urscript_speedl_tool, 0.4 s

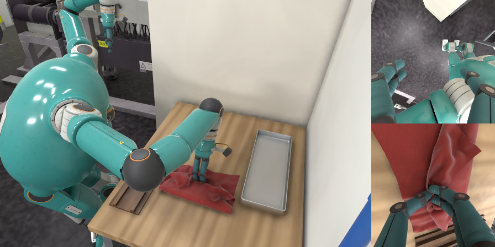R 55 681 612, -10 96 -26, -34 -28 -90, 0, tips 0 -11 145, 12 0 145, -12 2 146. L -344 482 1231, -9 99 -3, 25 -1 -97, 106, tips 0 62 145, 12 -61 146, -12 -61 146. Base. Camera 1583, 1 60 80, 100 -1 0

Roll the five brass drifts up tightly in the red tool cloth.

speedl(in_tool([0.002, -0.007, -0.016, 0.00, 0.00, 0.00]), a=5) # right
rq_move(213) # right
set_thumb([0.000, -0.071, 0.027]) # right
set_index([0.000, 0.074, 0.017]) # right
set_middle([0.000, 0.074, 0.019]) # right
speedl(in_tool([0.000, 0.000, 0.000, 0.00, 0.00, 0.00]), a=5) # left
rq_move(39) # left
set_thumb([0.000, 0.000, 0.000]) # left
set_index([0.000, 0.000, 0.000]) # left
set_middle([0.000, 0.000, 0.000]) # left
set_base([0.000, 0.000, 0.000])
